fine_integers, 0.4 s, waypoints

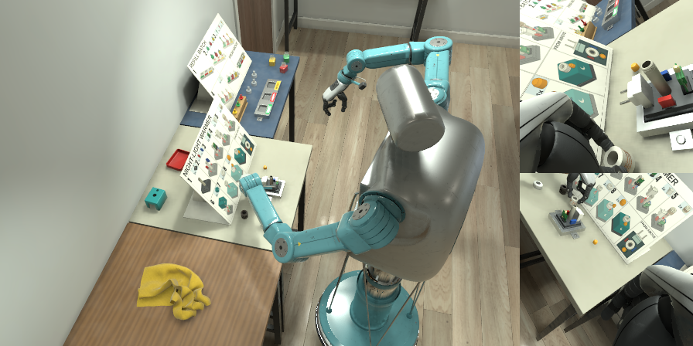R 390 -376 192, -21 -6 -98, 80 56 -20, 25, tips 15 19 124, 15 75 126, 6 43 74. L 548 48 42, 0 1 -100, -74 67 1, 10, tips 16 -30 124, 15 -66 125, 6 -44 66. Base. Camera -59 880 1419, 35 -53 -77, -87 -50 -6
39027,-37623,19159,-13840,-26365,2245,2455,1464,1932,12409,1514,7465,12554,585,4308,7422,54830,4824,4169,12749,-28711,-116,950,1563,-3015,12415,1521,-6563,12545,641,-4368,6582,0,0,0

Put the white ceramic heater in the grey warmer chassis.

39022,-37621,19160,-13842,-26366,2246,2419,1461,1944,12410,1505,7432,12550,573,4342,7381,54602,8866,9863,13801,-27952,-166,0,1592,-3829,12171,1636,-5681,12255,645,-4475,6295,-1,2,0
